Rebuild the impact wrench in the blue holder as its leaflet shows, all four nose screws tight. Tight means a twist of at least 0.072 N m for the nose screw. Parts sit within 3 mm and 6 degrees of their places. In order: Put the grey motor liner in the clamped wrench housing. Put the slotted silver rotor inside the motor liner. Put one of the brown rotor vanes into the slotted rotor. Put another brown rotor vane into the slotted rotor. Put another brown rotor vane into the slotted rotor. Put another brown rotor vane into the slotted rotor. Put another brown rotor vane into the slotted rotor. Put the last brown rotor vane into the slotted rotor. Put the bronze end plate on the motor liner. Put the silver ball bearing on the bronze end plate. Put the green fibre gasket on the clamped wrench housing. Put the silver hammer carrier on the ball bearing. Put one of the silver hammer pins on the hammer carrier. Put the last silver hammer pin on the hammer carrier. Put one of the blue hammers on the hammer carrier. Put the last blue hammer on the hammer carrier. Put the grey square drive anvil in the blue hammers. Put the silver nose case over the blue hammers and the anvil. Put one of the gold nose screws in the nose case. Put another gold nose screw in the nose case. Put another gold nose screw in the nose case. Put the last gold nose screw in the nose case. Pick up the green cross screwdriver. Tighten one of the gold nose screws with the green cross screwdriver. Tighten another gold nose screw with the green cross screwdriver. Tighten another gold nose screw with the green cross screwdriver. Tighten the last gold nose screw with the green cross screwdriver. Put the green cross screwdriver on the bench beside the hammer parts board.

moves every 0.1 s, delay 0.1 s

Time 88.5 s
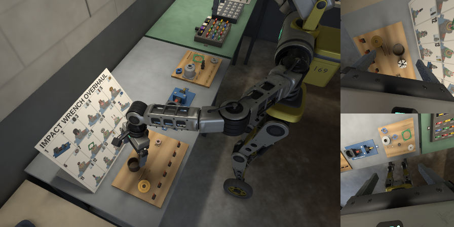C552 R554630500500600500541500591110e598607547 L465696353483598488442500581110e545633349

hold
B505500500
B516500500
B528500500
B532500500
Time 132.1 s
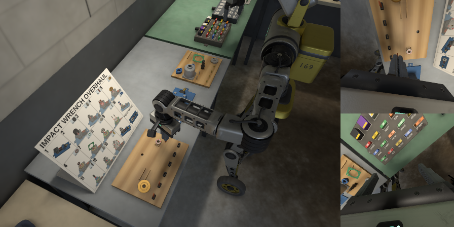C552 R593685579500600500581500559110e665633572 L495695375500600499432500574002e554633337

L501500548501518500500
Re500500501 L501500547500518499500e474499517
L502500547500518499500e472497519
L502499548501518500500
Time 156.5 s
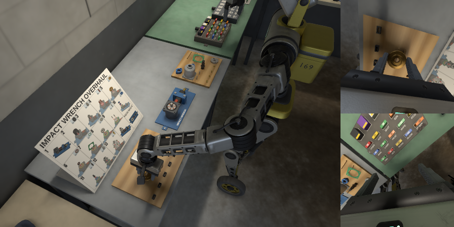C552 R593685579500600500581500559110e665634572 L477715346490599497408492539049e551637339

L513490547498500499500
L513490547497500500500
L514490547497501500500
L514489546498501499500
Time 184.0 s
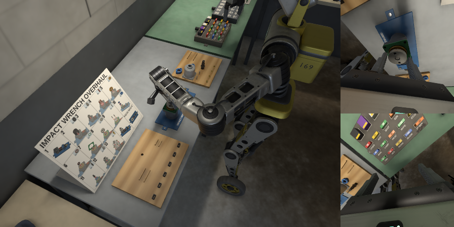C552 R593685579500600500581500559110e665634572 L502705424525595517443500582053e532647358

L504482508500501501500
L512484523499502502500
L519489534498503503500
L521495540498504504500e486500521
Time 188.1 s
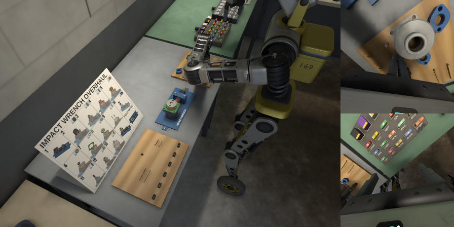C552 R593685579500600500581500559110e665634572 L541722497500600500464500593005e525658427

L500477499
L498469496
L494463490
L487472476
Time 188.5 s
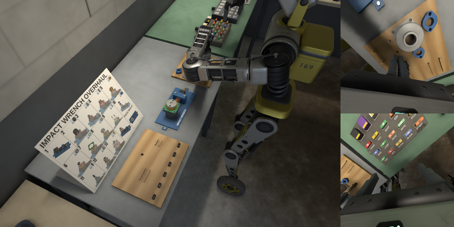C552 R593685579500600500581500559110e665634572 L541709496500600500464500593005e522652425

L480486462
L476492456
L476493456
L477493457
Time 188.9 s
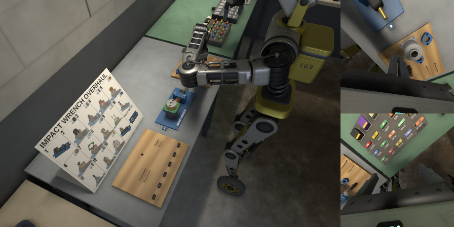C552 R593685579500600500581500559110e665634572 L531702480500600501464499593005e518649406

L476493457
L476494457
L477494457
L476493457
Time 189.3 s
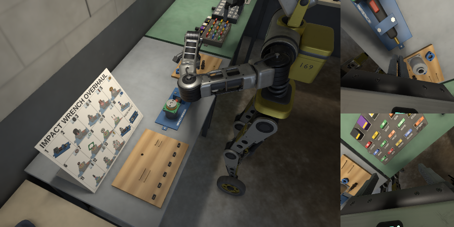C552 R593685579500600500581500559110e665634572 L521700460500600501464500593005e519646386

L476493456
L477493456
L477493457
L478494460
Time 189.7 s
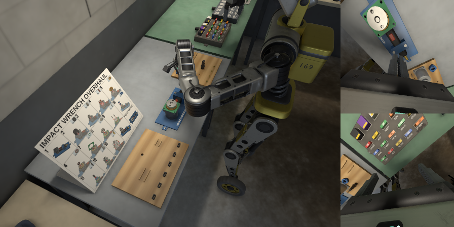C552 R593685579500600500581500559110e665634572 L510696441500600501464500593005e525642368

L480497465
L487504477
L493509488
L497507496
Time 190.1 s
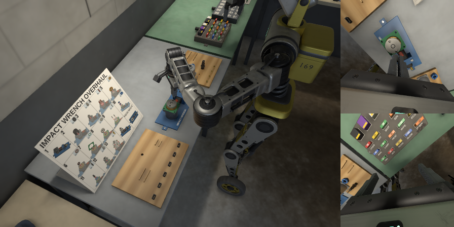C552 R593685579500600500581500559110e665634572 L504696429500600500464500593005e529641361

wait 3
L500500500
hold
L500501500
L500503500500500501500
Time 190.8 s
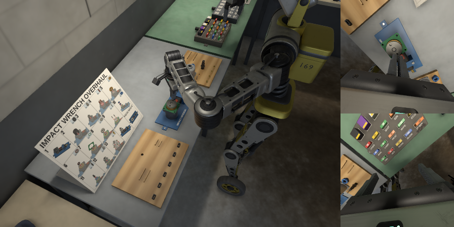C552 R593685579500600500581500559110e665634572 L503698427500600500464500593005e529642360

L500505500
L500506500
L499506500
L500505500
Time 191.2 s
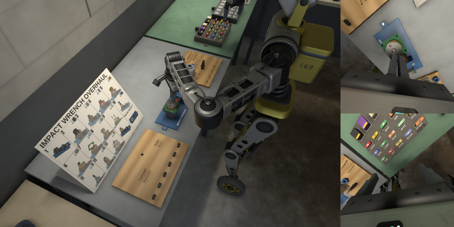C552 R593685579500600500581500559110e665634572 L503700427499600500464500593005e529642360

L500503500
hold
hold
L500500500500500500515
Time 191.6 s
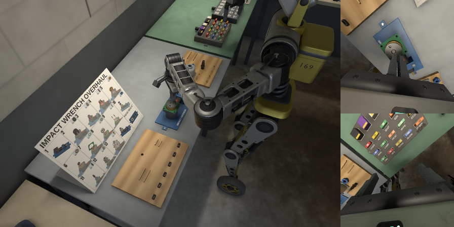C552 R593685579500600500581500559110e665634572 L503701427499600500464500593005e529643360

L500500500500500500506
L500498500
L500490501
L502482503500501500500
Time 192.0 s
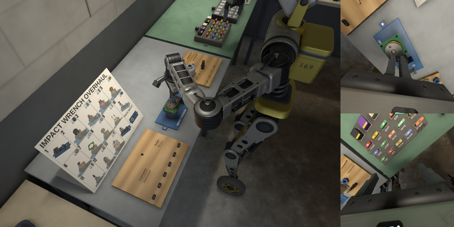C552 R593685579500600500581500559110e665634572 L503700427499600500464500593011e529642360

L509481516500504500500
L517485530500507500500
L522492540500510500500
L525498543500511500509
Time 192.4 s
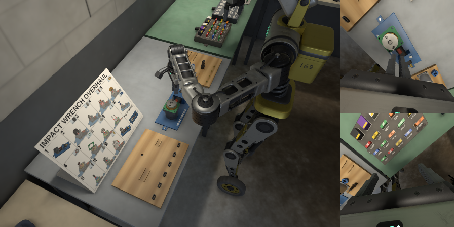C552 R593685579500600500581500559110e665634572 L508693437499600500472499596011e524642369

L525500543500511500500e484501539
L525500544500511499500
L525500544500511499500
L526500544500511500500
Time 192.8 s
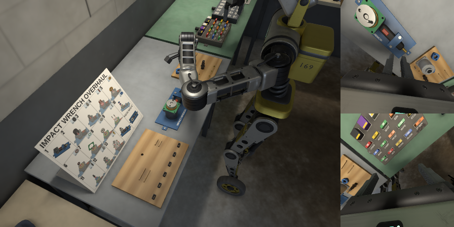C552 R593685579500600500581500559110e665634572 L519693456500600500489500599020e518643387

L525500544500511500500
L525500544500511500500
L525502544501511500500
L524507541501510500500
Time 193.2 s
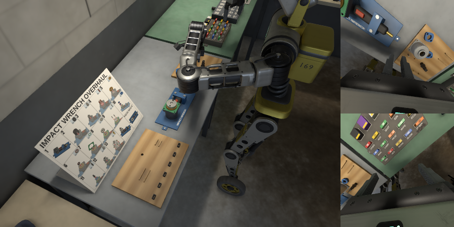C552 R593685579500600500581500559110e665634572 L531693476500600499506501600020e517644408

L517521529500507500500
L509533516500505500500
L503532506
L501523502
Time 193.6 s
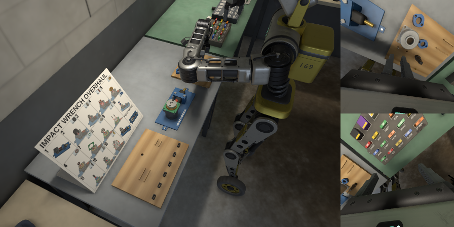C552 R593685579500600500581500559110e665634572 L537703487500600499516501599020e519649418

L500512500
hold
hold
hold
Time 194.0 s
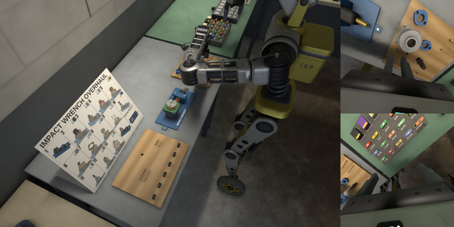C552 R593685579500600500581500559110e665634572 L537708487500600500516500599020e520651417

L500508500501500500494
L500517500
L499521500
L499520500
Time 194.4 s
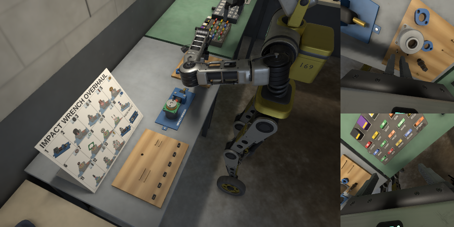C552 R593685579500600500581500559110e665634572 L537712487500600500516500599014e520654417

L500519500
L500517500
L500516500
L500513500
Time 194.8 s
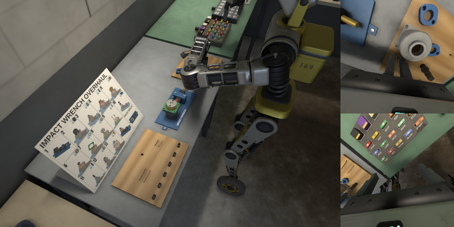C552 R593685579500600500581500559110e665634572 L537721487500600500516500599014e522657417

L500508500
hold
L500500500
L500500500500500500486
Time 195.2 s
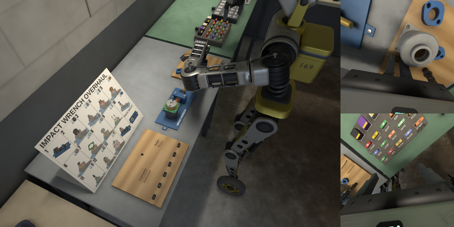C552 R593685579500600500581500559110e665634572 L537724487500600500516500599014e522658417

hold
L500500500
hold
L500499500
L500493500
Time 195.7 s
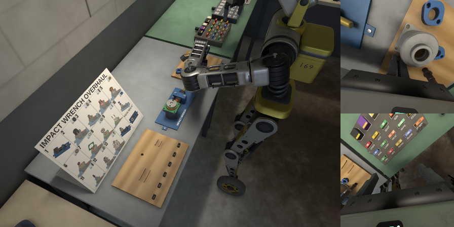C552 R593685579500600500581500559110e665634572 L537724487500600500516500599005e522658417

L500486500
L500480500
L500475500
L500466500
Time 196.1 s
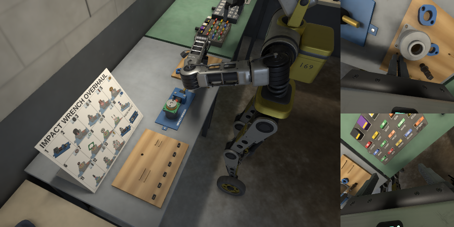C552 R593685579500600500581500559110e665634572 L537715487500600501516499599005e520654417

L500457500
L500451500
L499452498
L492463486
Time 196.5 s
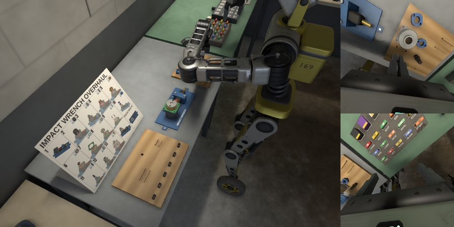C552 R593685579500600500581500559110e665634572 L537695487500600501516499599005e518644417

L485475472
L479488461
L476497457
L476500456
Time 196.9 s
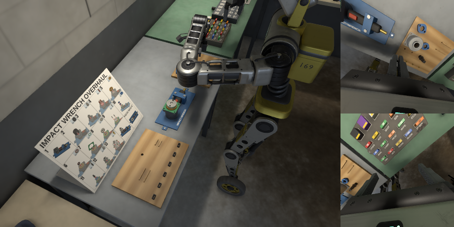C552 R593685579500600500581500559110e665634572 L528688471500600501516499599005e516641400

L476500456
L476501456
L475501456
L475500455
